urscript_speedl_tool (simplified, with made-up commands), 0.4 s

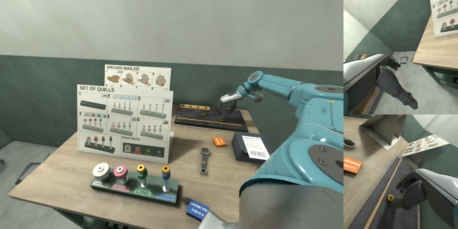R 291 418 578, 0 100 0, -95 0 32, 29, tips 15 25 124, 24 69 126, 6 69 125. L -465 309 37, 0 100 0, 72 0 -70, 96, tips 15 12 123, 21 -106 124, 4 -106 125. Base. Head -46 36. Camera 1309, 0 59 81, 100 0 0

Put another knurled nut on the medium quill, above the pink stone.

right: speedl(in_tool([-0.001, -0.001, 0.048, 0.00, -0.01, -0.01]), a=5)
right: rq_move(178)
right: set_thumb([0.000, 0.000, 0.000])
right: set_index([0.000, 0.000, 0.000])
right: set_middle([0.000, 0.000, 0.000])
left: speedl(in_tool([0.000, 0.000, 0.000, 0.00, 0.00, 0.00]), a=5)
left: rq_move(0)
left: set_thumb([0.000, 0.000, 0.000])
left: set_index([0.000, 0.000, 0.000])
left: set_middle([0.000, 0.000, 0.000])
set_base([0.000, 0.000, 0.000])
set_head([0.00, 0.00])
